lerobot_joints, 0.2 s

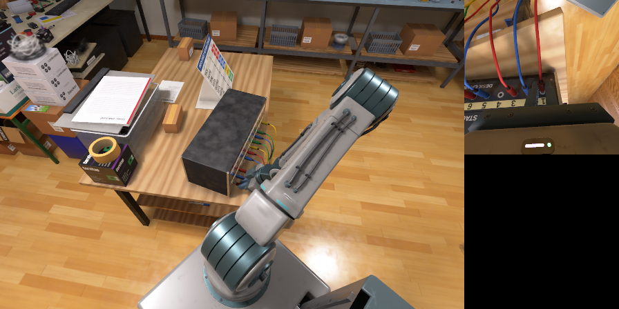R joints 92 59 21 130 -94 -17 -11, 289 -264 809, 55 24 -80, -40 92 0, 13. Torso joints 609. Base. Head -44 52. Camera -24 97 1614, 44 -43 -79, -70 -72 0
{"j1.pos": 92.2, "j2.pos": 59.3, "j3.pos": 21.5, "j4.pos": 130.4, "j5.pos": -93.6, "j6.pos": -17.2, "j7.pos": -10.6, "grip.pos": 11, "t1.pos": 608.9, "forward.pos": 0.0, "left.pos": 0.0, "turn_left.pos": 0.0, "pan.pos": -44.2, "tilt.pos": 51.9}

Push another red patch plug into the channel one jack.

{"j1.pos": 92.0, "j2.pos": 60.0, "j3.pos": 22.5, "j4.pos": 130.4, "j5.pos": -91.7, "j6.pos": -17.2, "j7.pos": -12.2, "grip.pos": 0, "t1.pos": 609.0, "forward.pos": -0.2, "left.pos": 0.0, "turn_left.pos": -0.1, "pan.pos": -44.2, "tilt.pos": 51.9}
